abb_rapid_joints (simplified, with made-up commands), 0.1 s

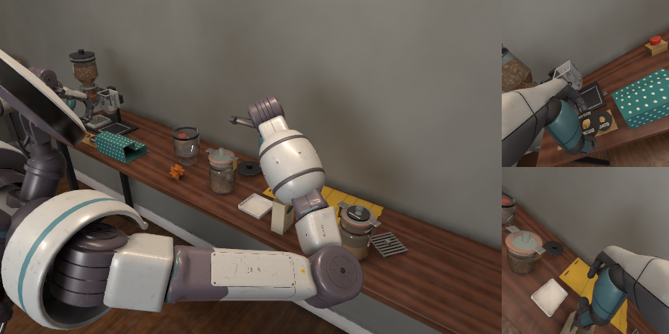R joints 97 47 -43 115 57 -95 40, 744 -200 220, -1 0 -100, 99 17 -1, 30, tips 25 23 133, 24 93 135, 9 54 93. L joints 88 86 -50 82 85 -57 2, 702 755 141, 0 2 -100, -99 -11 -1, 59, tips 21 -17 153, 30 -97 154, 6 -96 154. Torso joints 339. Base. Camera -145 -691 834, 72 46 -53, 55 -84 2
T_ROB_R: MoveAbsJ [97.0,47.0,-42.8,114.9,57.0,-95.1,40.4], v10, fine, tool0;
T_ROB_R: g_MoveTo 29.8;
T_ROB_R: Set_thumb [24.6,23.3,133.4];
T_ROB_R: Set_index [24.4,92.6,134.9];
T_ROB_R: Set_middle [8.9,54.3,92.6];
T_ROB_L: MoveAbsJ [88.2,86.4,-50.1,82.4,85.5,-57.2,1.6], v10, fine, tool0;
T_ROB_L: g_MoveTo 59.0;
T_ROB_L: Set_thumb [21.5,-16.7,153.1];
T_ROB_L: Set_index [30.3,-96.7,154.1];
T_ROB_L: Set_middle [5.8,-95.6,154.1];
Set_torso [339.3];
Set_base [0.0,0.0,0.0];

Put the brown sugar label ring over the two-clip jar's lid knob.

T_ROB_R: g_MoveTo 29.7;
T_ROB_R: Set_thumb [25.0,23.3,133.4];
T_ROB_R: Set_index [24.2,92.8,134.9];
T_ROB_L: MoveAbsJ [88.0,86.8,-49.1,88.9,83.4,-58.6,7.2], v300, fine, tool0;
T_ROB_L: g_MoveTo 44.1;
T_ROB_L: Set_thumb [21.5,-26.6,152.2];
T_ROB_L: Set_index [30.1,-90.0,153.3];
T_ROB_L: Set_middle [5.9,-92.1,153.4];
